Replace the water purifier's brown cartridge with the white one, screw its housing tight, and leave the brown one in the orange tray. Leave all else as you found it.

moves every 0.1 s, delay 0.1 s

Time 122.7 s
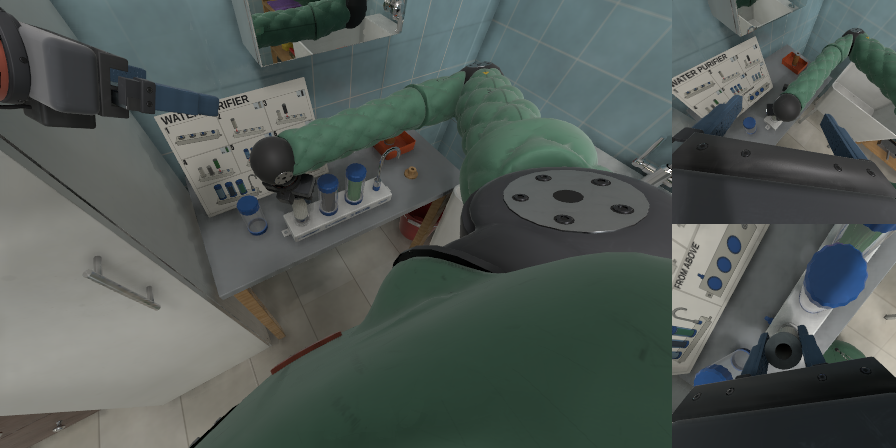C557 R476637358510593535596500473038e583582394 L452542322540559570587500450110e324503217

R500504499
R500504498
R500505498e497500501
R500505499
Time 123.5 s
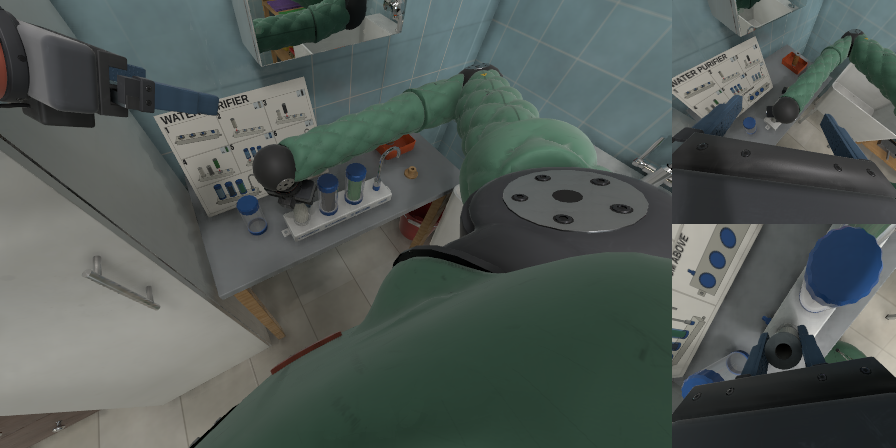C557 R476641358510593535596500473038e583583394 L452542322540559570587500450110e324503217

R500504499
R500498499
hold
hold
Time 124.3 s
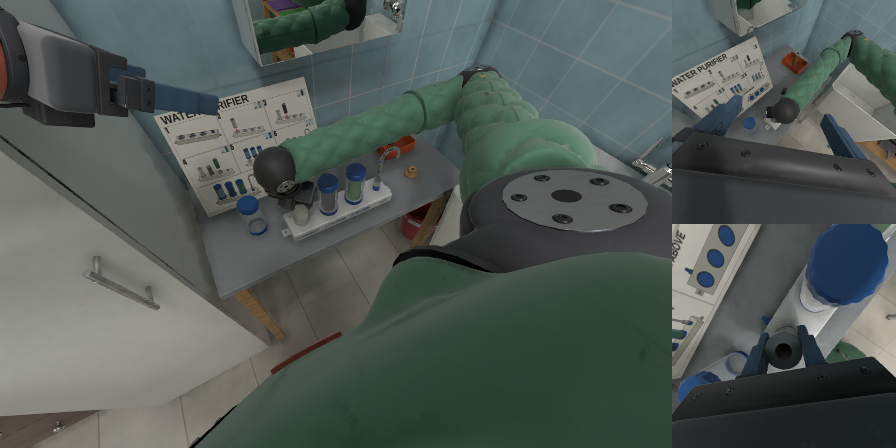C557 R476642358510593535596500473038e583584394 L452542322540559570587500450110e324503217

hold
hold
hold
R500498498
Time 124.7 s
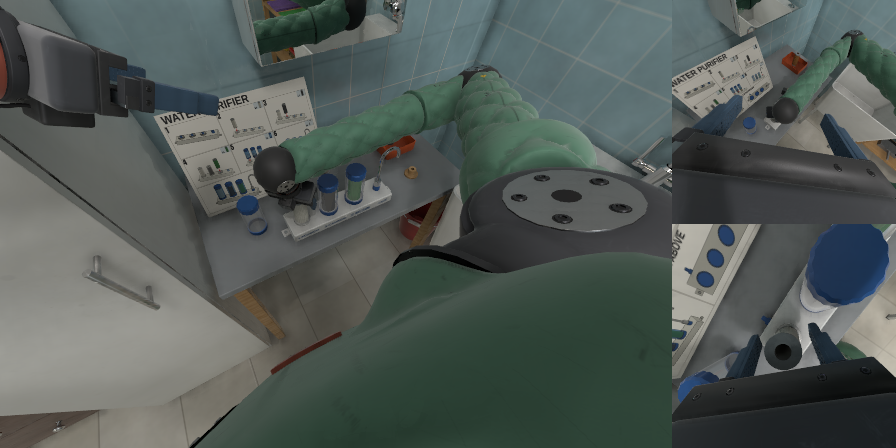C557 R476642358510593535596500473070e583584394 L452542322540559570587500450110e324503217

R500492497
R499485496
R498477494
R495472493499501500500
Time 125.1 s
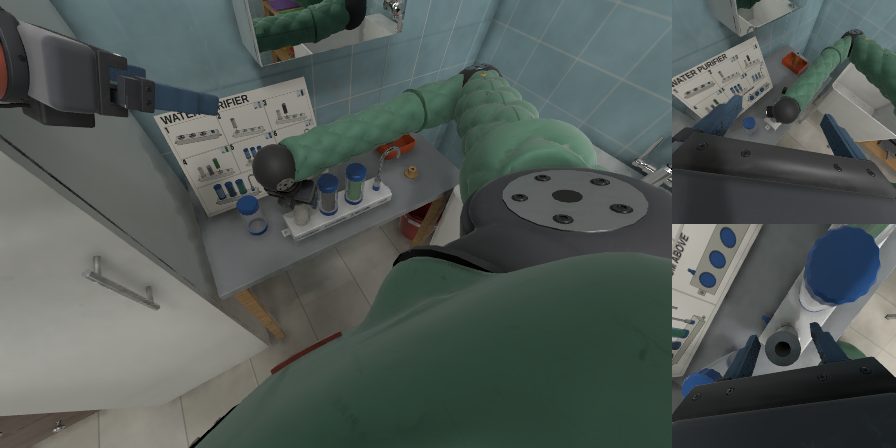C557 R475639357510593535596500473070e582582395 L452542322540559570587500450110e324503217

R487472493496503502500
R476475494493505504500
R463480496489508505500
R453485497485510506500
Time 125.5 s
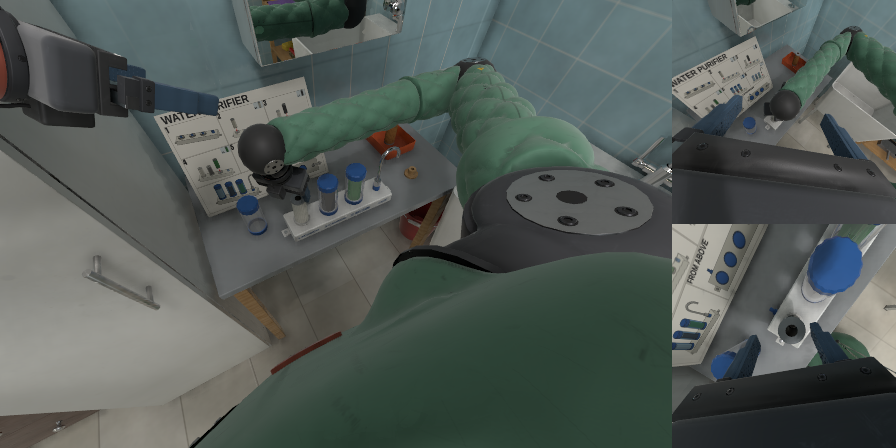C557 R470629355508595529595501469070e577580397 L452542322540559570587500450110e324503217

R448492497484511507500
R449498496486511506500
R457503496489509505500e469512501
R467505496493506503500
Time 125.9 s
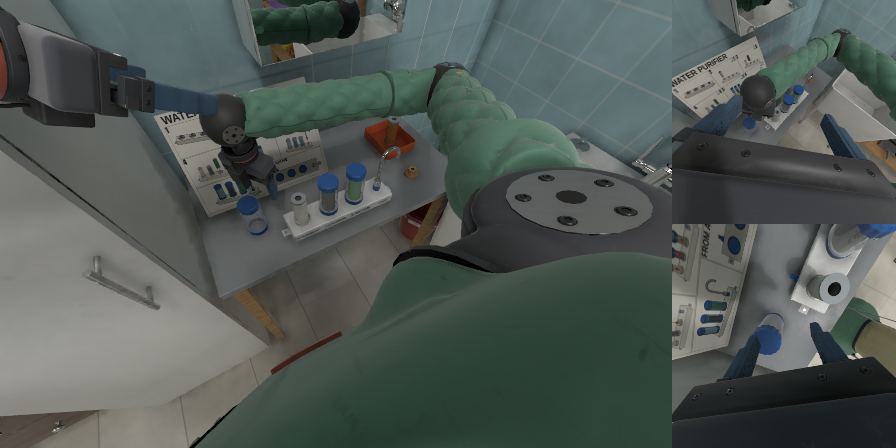C557 R448626354502600506588501453070e561585398 L453542322540559570587500451110e325503217

R480508497496504502500
R491509498
R498507499
R500503499
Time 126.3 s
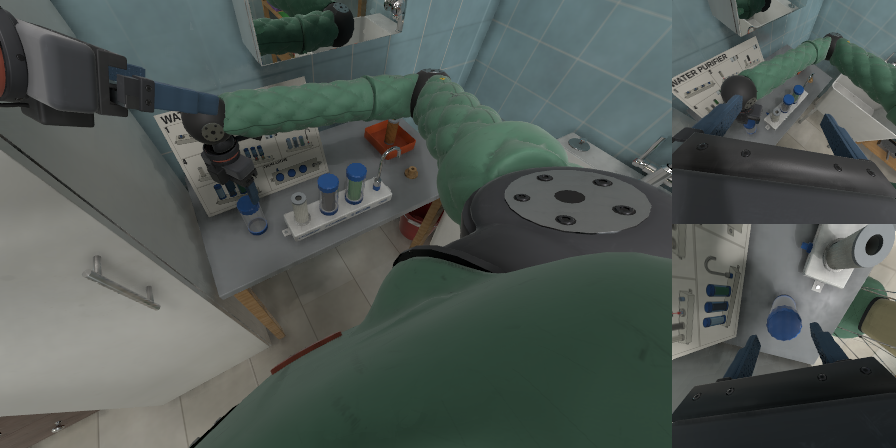C557 R441629353501600500586500449070e557588398 L453542322540559570587500450110e325503217

R500500499
hold
hold
hold
hold
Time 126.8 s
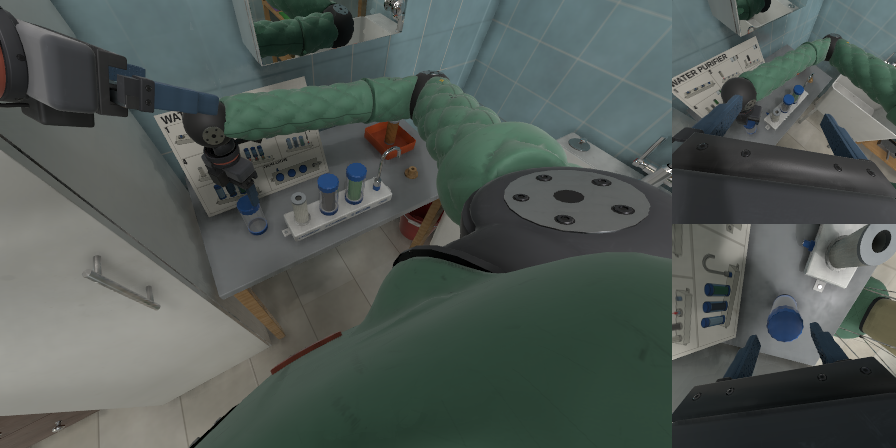C557 R440630353500600500586500449070e557588398 L453542322540559570587500450110e325503217

hold
R501499499
hold
R501499499
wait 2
R502506499
R502514499
R502523499
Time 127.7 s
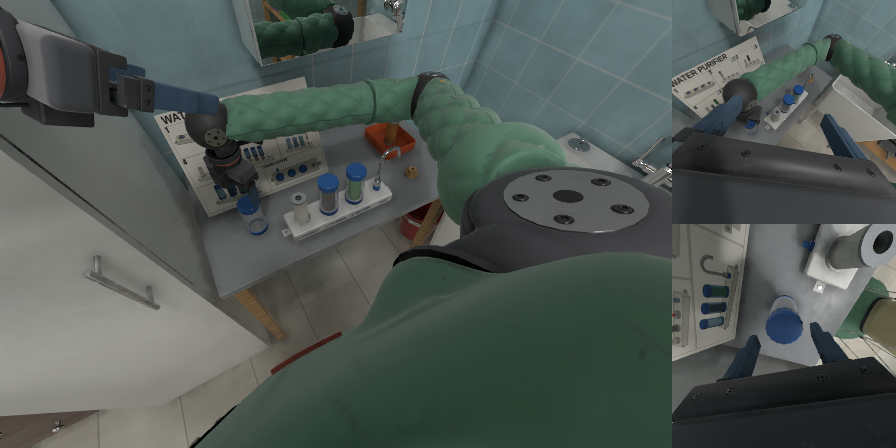C557 R441633354500600500586500449070e558590397 L453542322540559570587500450110e325503217

R501528499
R501526499
R501517499
R501508499
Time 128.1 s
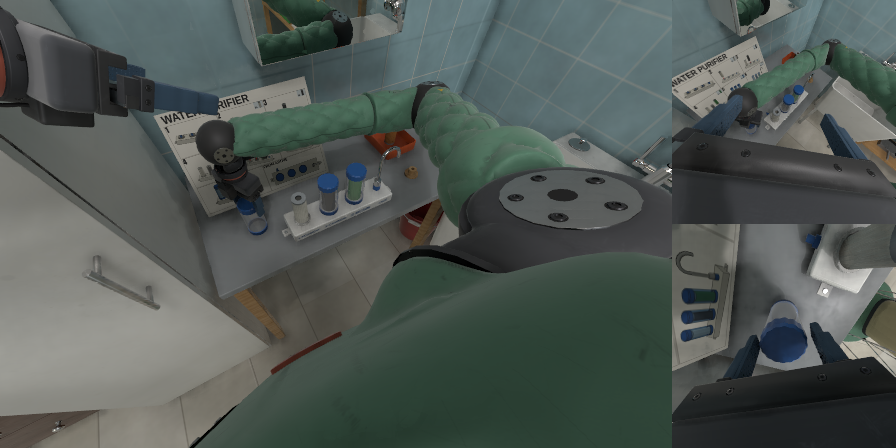C557 R441644353500600500586500449070e559594396 L453542322540559570587500450110e325503217

hold
R500499499
hold
R500499499500500500460
R500498499500500500460
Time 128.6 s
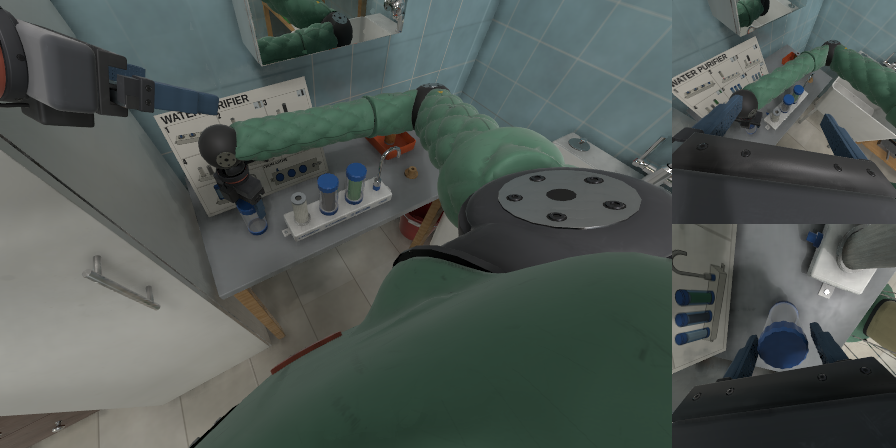C557 R441644354500600500586500449062e559594395 L453542322540559570587500450110e325503217

R500498499500500500460
R501498499500500500490
R501497499500500500490
R500491499500499500490
R500483499500496500500
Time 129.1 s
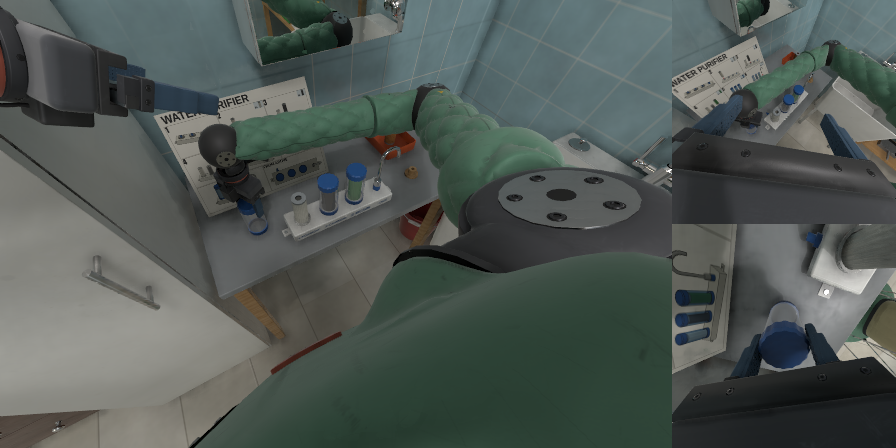C557 R441643354500600500586500450057e559594396 L453542322540559570587500450110e325503217

R502471498500487500500
R504462498500477500500
R510456499500467500500
R517457499500461500500
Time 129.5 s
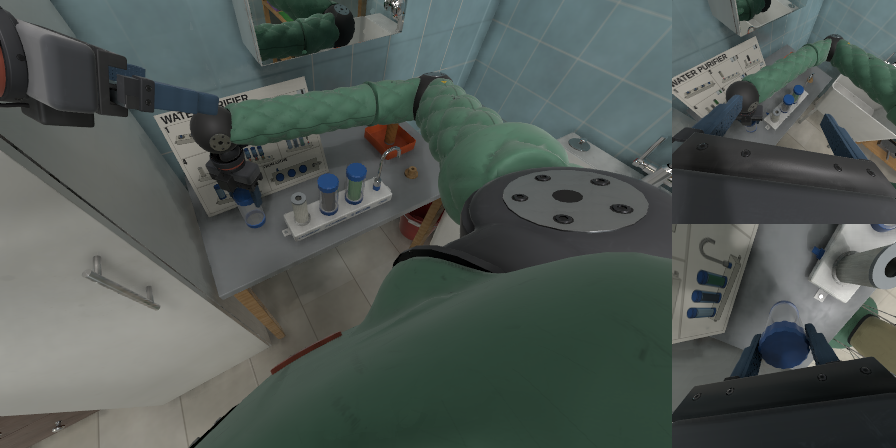C557 R443630353500600500597500478057e560586398 L453542322540559570587500450110e325503217

R523459500500458500500
R526463499500457500500e520473503
R529467500500456500500e525474501
R531472500500457499500
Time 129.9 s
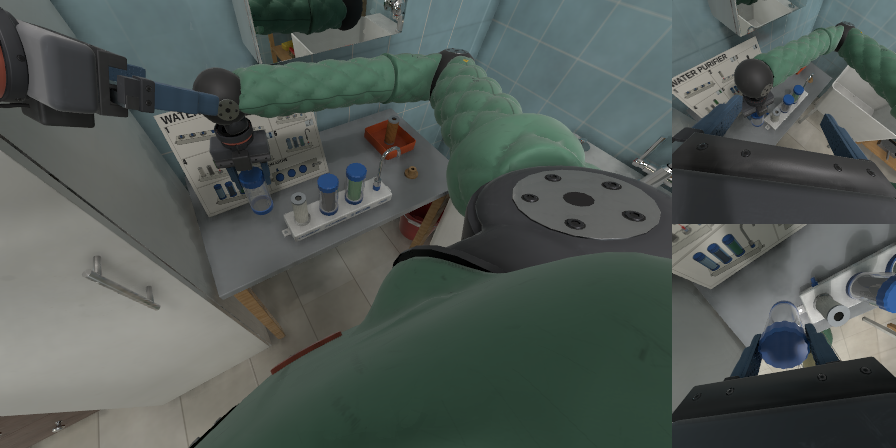C557 R453615353500600500592500538057e569575399 L453542322540559570587500450110e325503217

R536474501500457499500
R539477501500460500500
R538485502500467500500
R533493502500474500500
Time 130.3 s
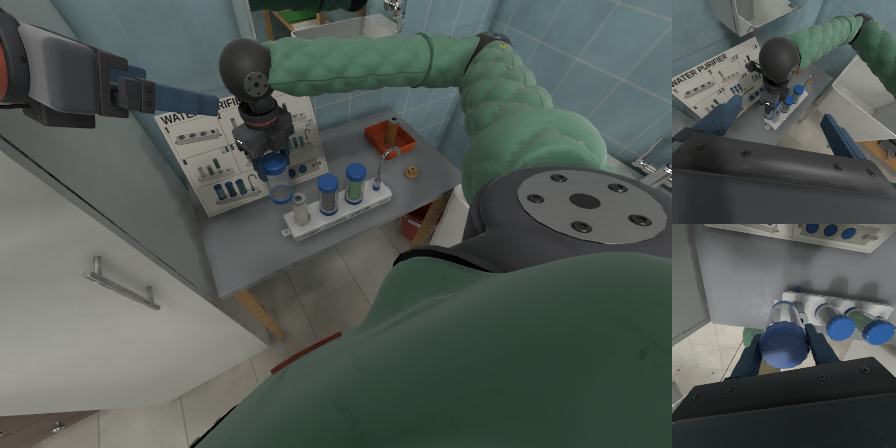C557 R468606355499600500557500582057e586568396 L453542322540559570587500450110e325503217

R523501501500484499500
R512506500500492499500
R503505499
R500501499500499500500
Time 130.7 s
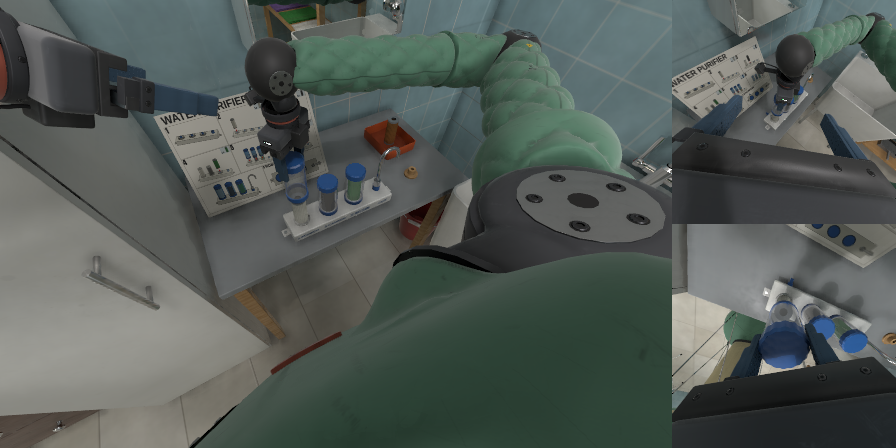C557 R475608355500600500544500590057e593567394 L452542322540559570587500450110e324503217

hold
hold
hold
hold
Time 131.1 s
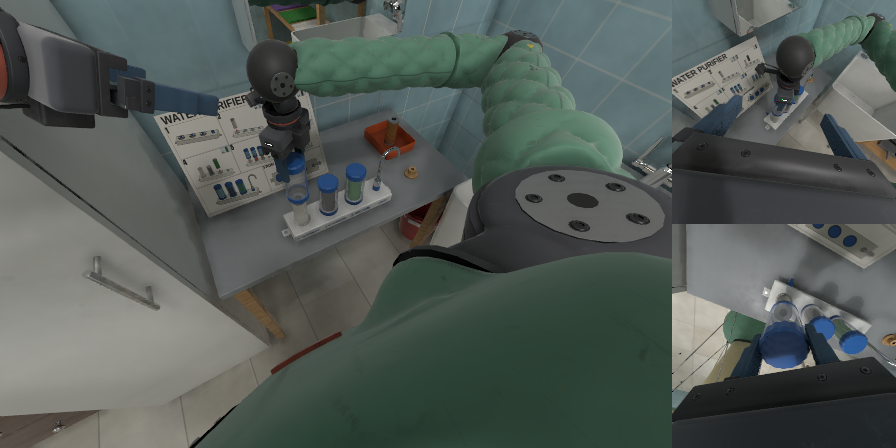C557 R475608355500600500543500590057e594567394 L452542322540559570587500450110e324503217

R499498498
hold
hold
hold
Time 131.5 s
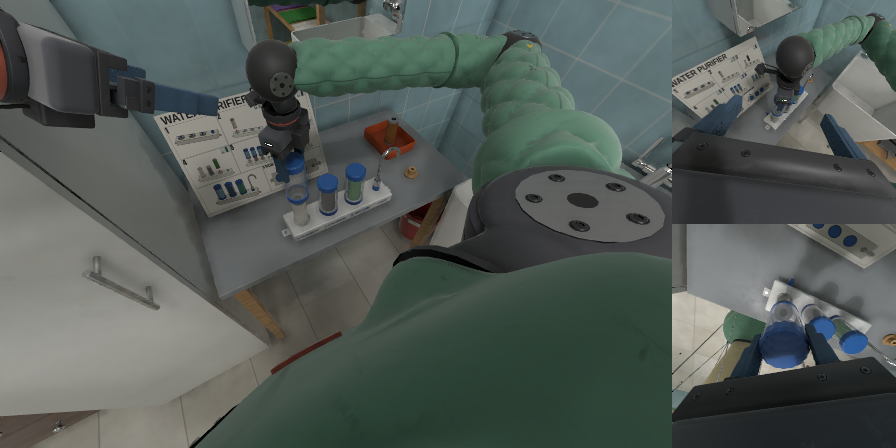C557 R475608355500600500543500590057e593567394 L452542322540559570587500450110e324503217

hold
R499506498
R499515499
R499526499
R500531499
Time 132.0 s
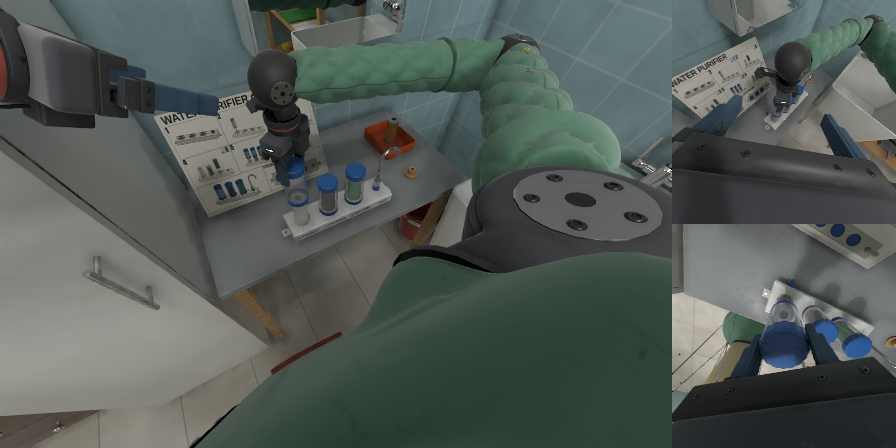C557 R474615355500600500543500590057e593570393 L452542322540559570587500450110e324503217

R500533498e500512498
R500532499
R500524499
R500518498
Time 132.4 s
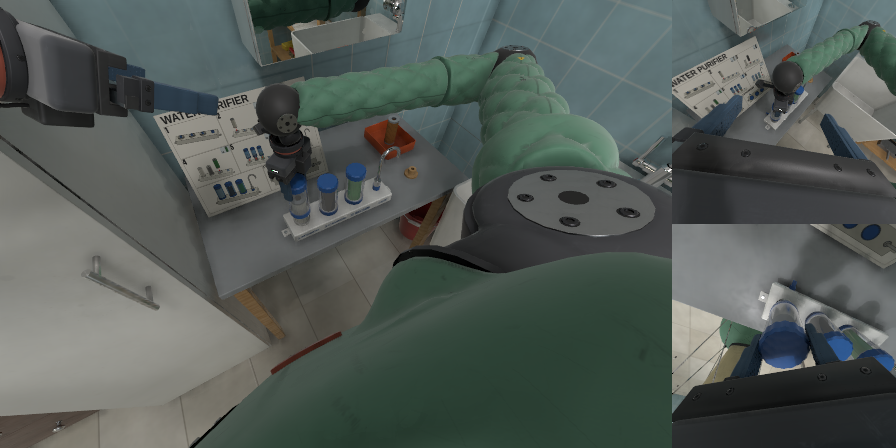C557 R474628355500600500543500590057e594574392 L452542322540559570587500450110e324503217

R500511498
R500510499
R500507499
R500505499
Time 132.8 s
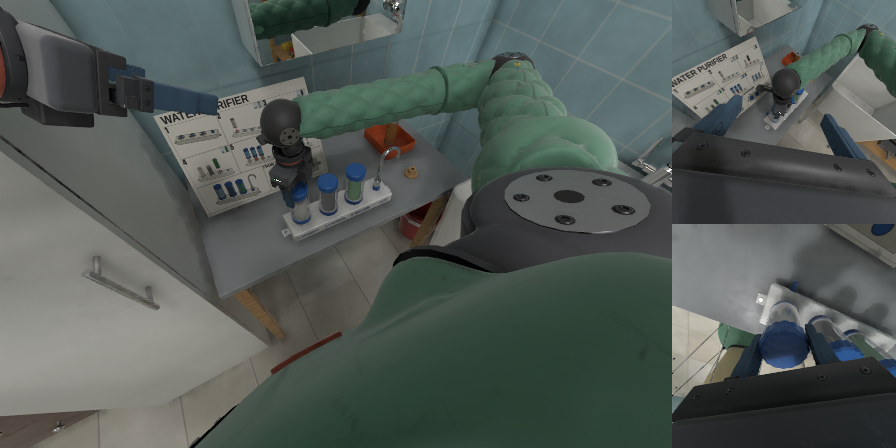C557 R474633355500600500544500590057e595577392 L452542322540559570587500450110e324503217

hold
R500500498
hold
hold
R500499499500515500500
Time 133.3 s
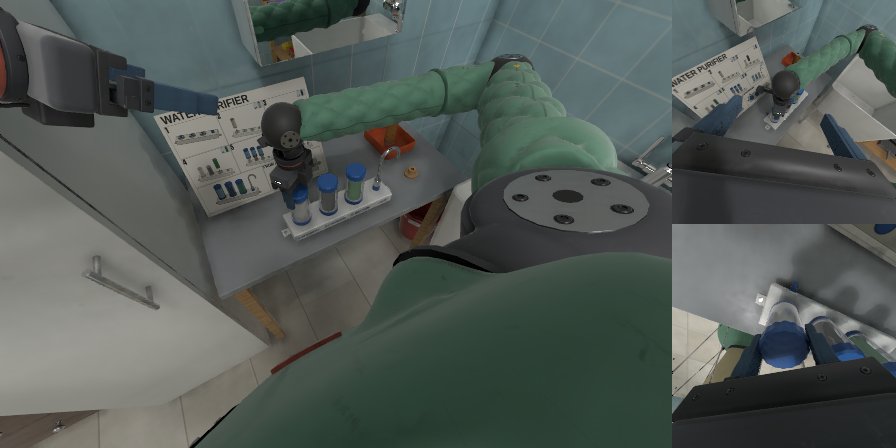C557 R474634355500600500543500590057e595577392 L452542322540559570587500450110e324503217

R500499499500531500500
R500499499500544500500
R499499499500550500500
R499499499500552500500e497506500
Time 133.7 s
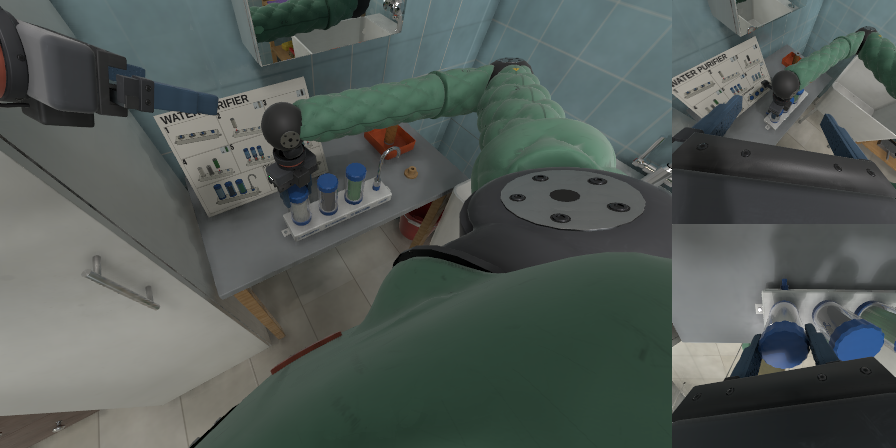C557 R474634355500600500580500560057e595578391 L452542322540559570587500450110e324503217

R499499498500554500500
R499499498500553500500
R499499498500553500500
R499499498500554500500
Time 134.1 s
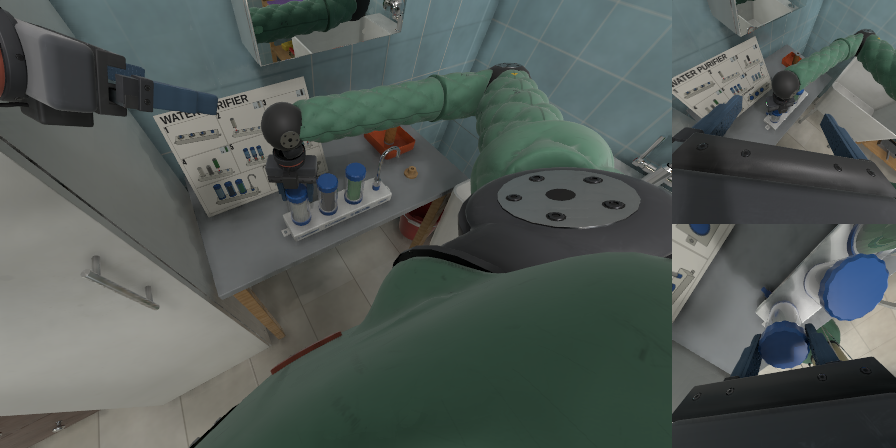C557 R474634355500600500597500477057e595582390 L452542322540559570587500450110e324503217

R499499498500553500500
R498499498500554500500e496508499
R498499499500553500500
R498499499500554500500
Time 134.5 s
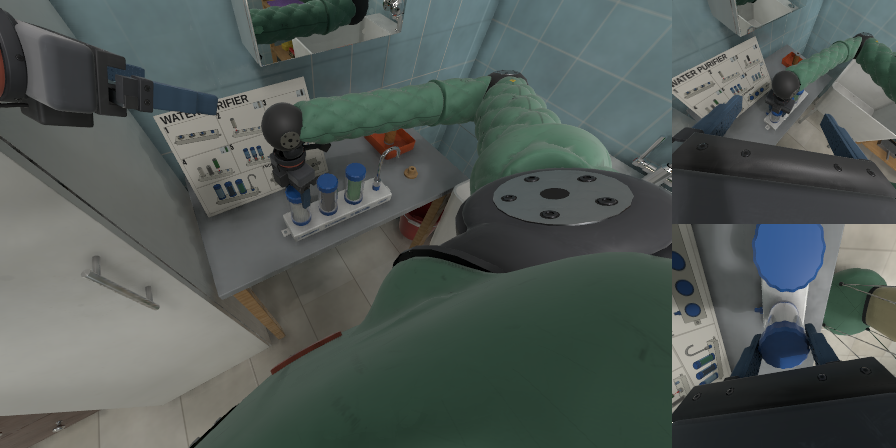C557 R475634355500600500554500416057e595585389 L452542322540559570587500450110e324503217

R498499499500554500500
R498499499500553500500
R498499499500554500500e497508499
R498499499500553500500
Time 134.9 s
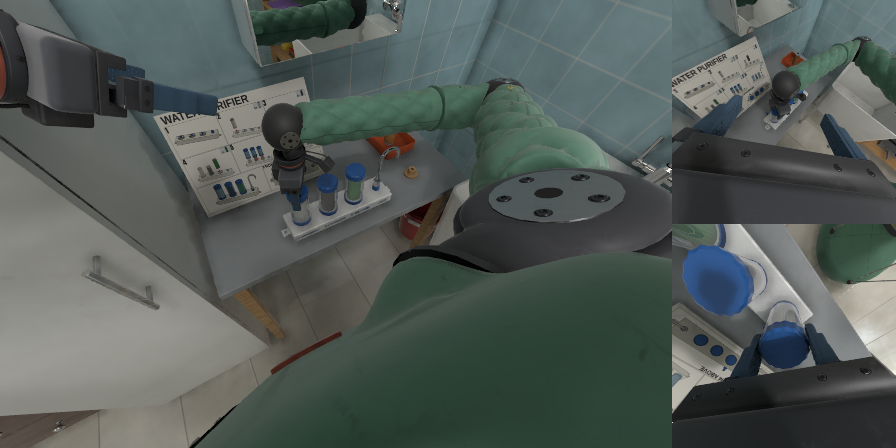C557 R475634355500600500480500402057e595588388 L452542322540559570587500450110e324503217

R498499499501554500500
R498499500501555500500
R498499500501554500500
R498499500501553500500e497508499
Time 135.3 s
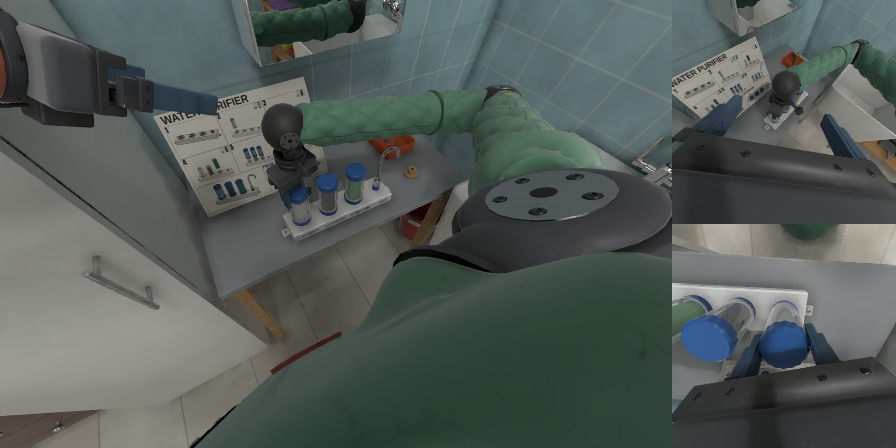C557 R475634355500600500417500445057e595592387 L452542322540559570587500450110e324503217

R498499500501554500500
R498499500501554500500
R498499500501554500500
R499499500501547500500
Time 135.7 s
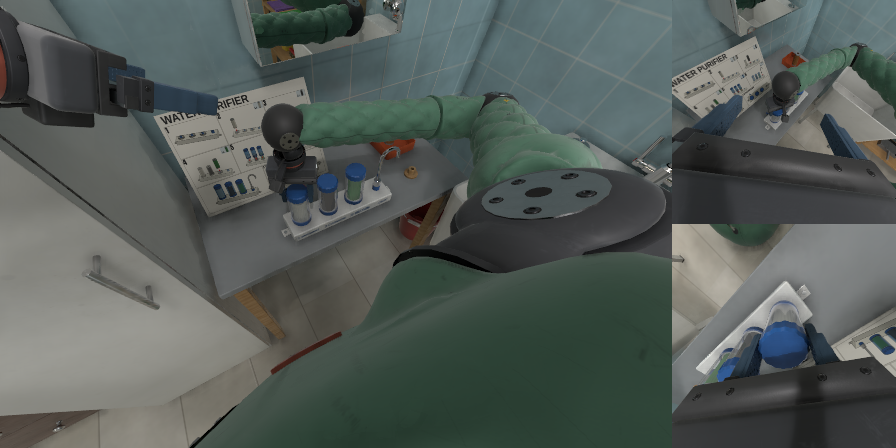C557 R474634355500600500400500509057e595594386 L452542322540559570587500450110e324503217

R499499500501539500500
R499499500501523500500
hold
hold
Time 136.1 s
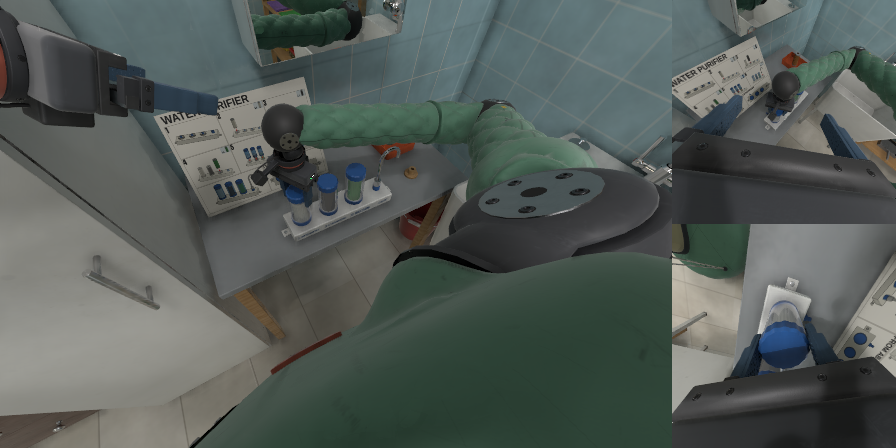C557 R474634355500600500415500553057e595598385 L452542322540559570587500450110e324503217

hold
R500498499500500500500
hold
hold
hold
R500498498500500500500
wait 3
R500499499500499500510
R499499500
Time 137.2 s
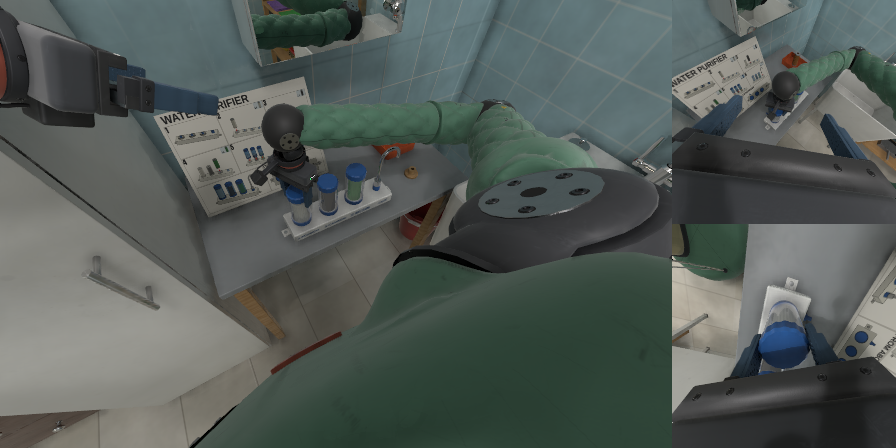C557 R475634355500600500416500554057e595598384 L452542322540559570587500450110e324503217

R499500500500498500500
R499500500500495500500
R500499499500483500500
R500498499501469500500
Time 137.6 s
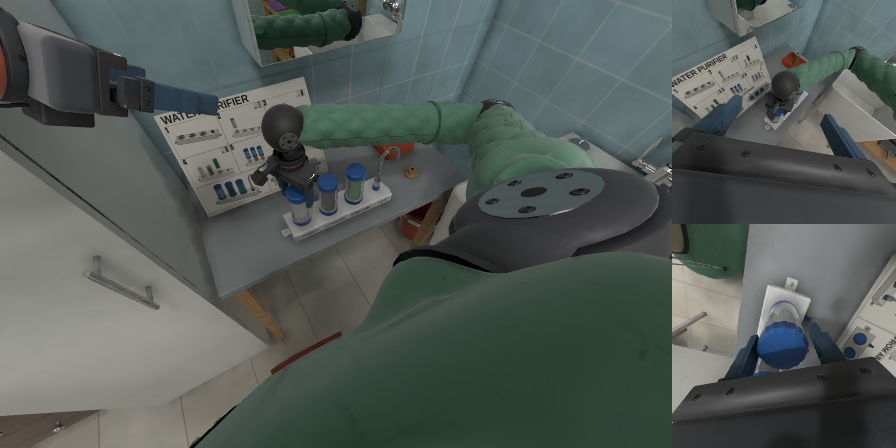C557 R474635355500600500413500548067e595598385 L452542322540559570587500450110e324503217

R500498499501457500500
R500498498500450500500
R500498498500448500500
R500498499500446500500e498490505
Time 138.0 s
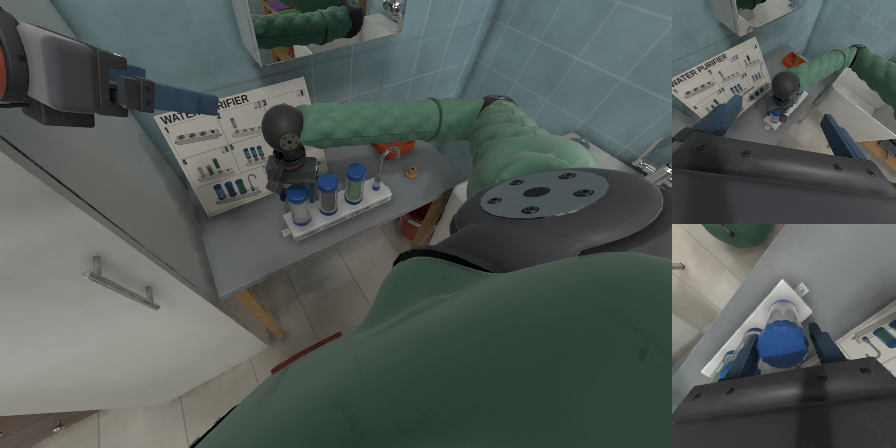C557 R474635355500600500401500488067e595595386 L452542322540559570587500450110e324503217

R500499499500446500500
R500499499500447500500
R500498498500447500500
R500498498501447499500
